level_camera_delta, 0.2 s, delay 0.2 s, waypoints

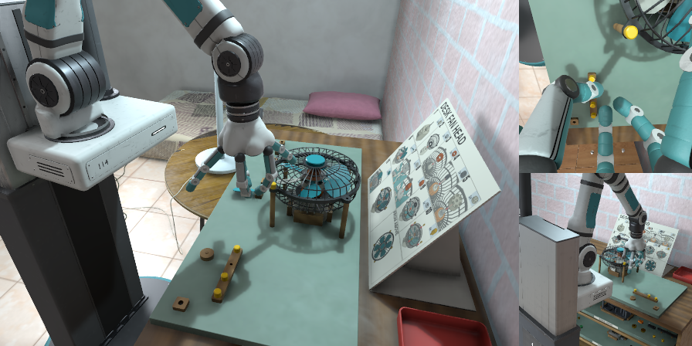R -18 397 599, 7 100 -2, 39 -5 -92, 19, tips 0 -18 146, 112 -37 129, 11 14 146, -10 14 146, -112 -36 130. Base. Camera 567, 0 52 85, 100 0 0

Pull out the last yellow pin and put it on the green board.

R530507564512519484502t500499500i501500500m501501501r499501501l500500499 B500500500
